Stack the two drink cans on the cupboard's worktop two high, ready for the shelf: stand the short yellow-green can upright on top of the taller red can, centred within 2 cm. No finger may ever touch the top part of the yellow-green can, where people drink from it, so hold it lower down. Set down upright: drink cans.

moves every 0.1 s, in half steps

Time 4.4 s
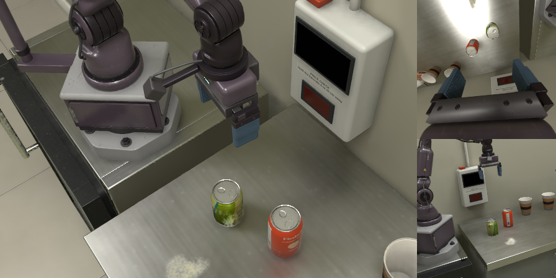C552 R492646380500600500453500588094e444577434

hold
R500504503499498501500
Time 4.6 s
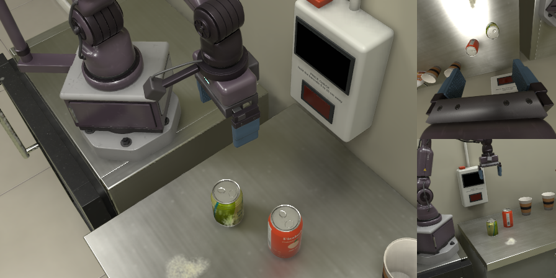C552 R492646380500600499453500588094e444577434

R498512507494494503500
R496522514488488508500
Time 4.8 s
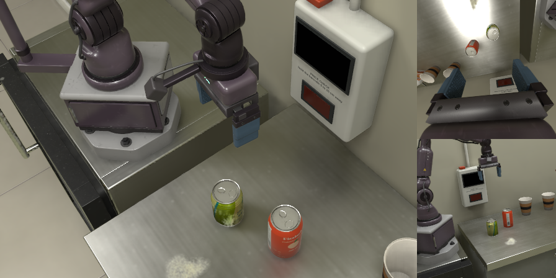C552 R492648381498600496450502587094e444577435

R493532520483482510500
R493540525480478513500
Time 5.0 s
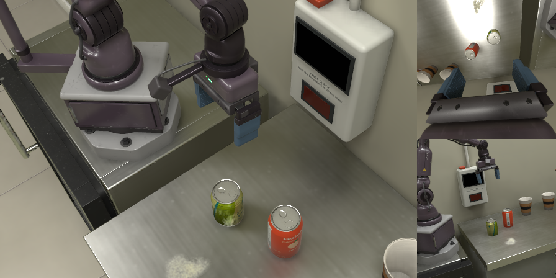C552 R491652383494599489444506582094e444576437

R492546529477474513500
R492550529475472514500
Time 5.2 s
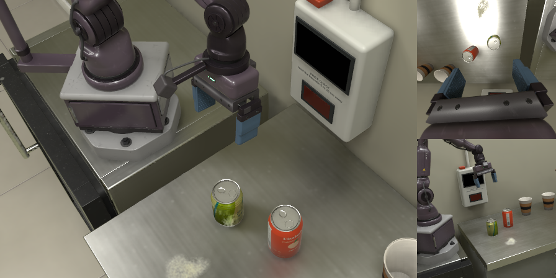C552 R490658387491597479435510575094e443576439

R493550528475472517500
R493550528475474517500e503500500
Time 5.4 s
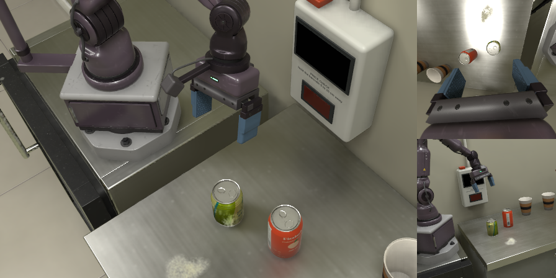C552 R489663390487594468427513567094e443576440

R492550526475474514500e506502495
R493550525475472514500e515504489
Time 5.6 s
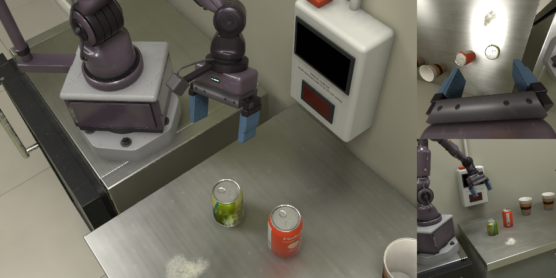C552 R488669393486590458420515558094e444576439

R494552527474472516500e525508483
R493552522474474516500e534512472
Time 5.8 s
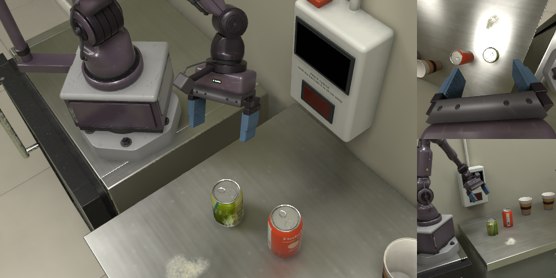C552 R488675396486584447413515547094e447577438

R495552521477472516500e543520464
R495554518475472517500e553528454
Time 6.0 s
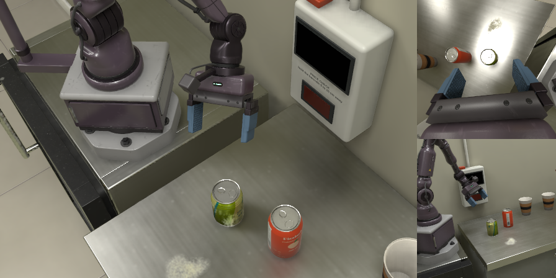C552 R487681398487578439408513536094e451579434

R496554517474472516500e564540445
R498554515475472514500e571552438
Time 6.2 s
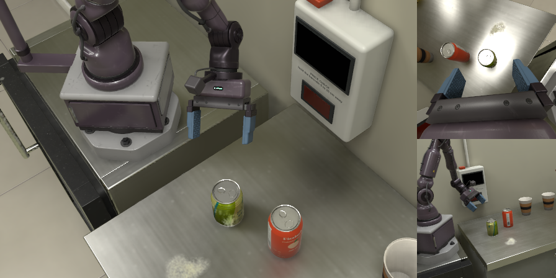C552 R486687400489570430404510525094e459583428

R499556511474472513500e577568436
R501554507477474513500e578578440
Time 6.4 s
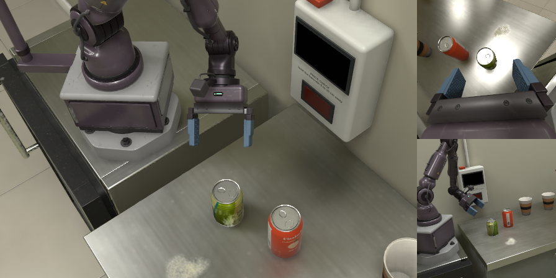C552 R486693401494563422401507514094e467590421

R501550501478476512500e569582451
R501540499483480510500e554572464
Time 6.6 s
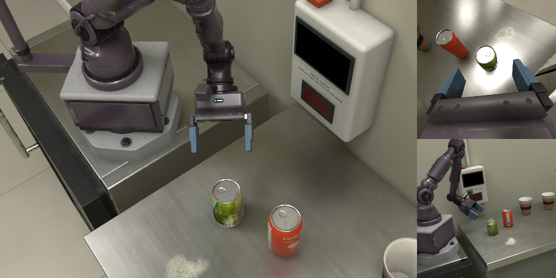C552 R486698401498556417400503504094e475600415

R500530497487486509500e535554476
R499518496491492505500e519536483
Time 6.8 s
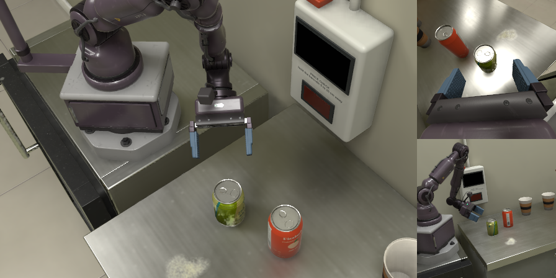C552 R486701401500552415400500500094e479606412

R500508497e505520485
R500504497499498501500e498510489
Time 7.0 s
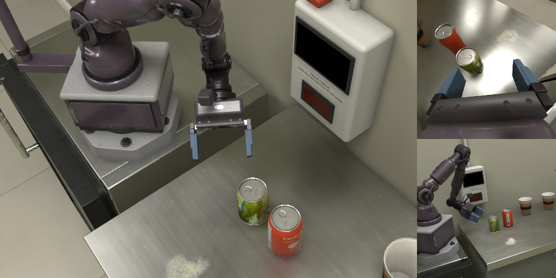C552 R487702400501551414400500499094e480608411

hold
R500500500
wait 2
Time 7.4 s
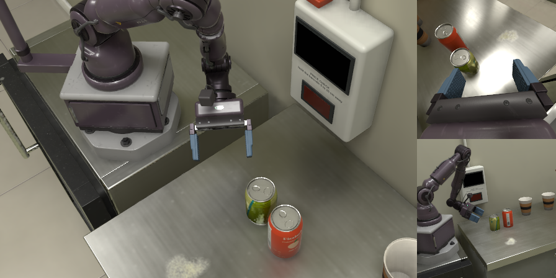C552 R487702400501551414400500498094e480609410

R504506496e498510489
R513518491500496500500e498526474
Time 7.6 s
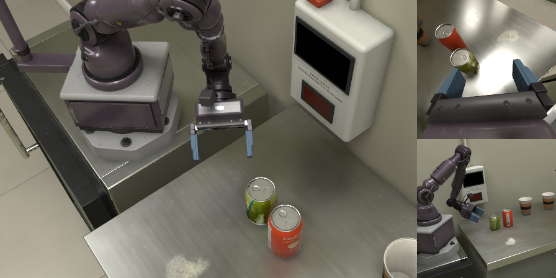C552 R487702400501551414400500498094e480610409

R523530487500486500500e503536473
R532538482500476500500
